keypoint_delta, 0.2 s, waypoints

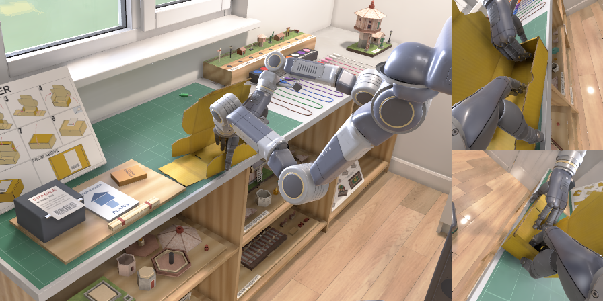R 143 783 1464, 2 100 4, -63 4 -77, 3, tips 17 41 122, 20 60 124, 4 59 124, -12 59 120, -28 58 109. L 60 793 1322, -2 100 -4, -11 -4 -99, 94, tips 15 6 124, 21 -103 125, 4 -104 125, -13 -104 122, -28 -102 103. Base. Camera 1572, 3 50 86, 100 -6 0

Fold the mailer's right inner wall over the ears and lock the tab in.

R499506500498499498504499505t504532481i500482493m500490495r500500500l500500500 L501517504502491480505506488t500503500i500500500m500503502r500500500l500500500 B500500500
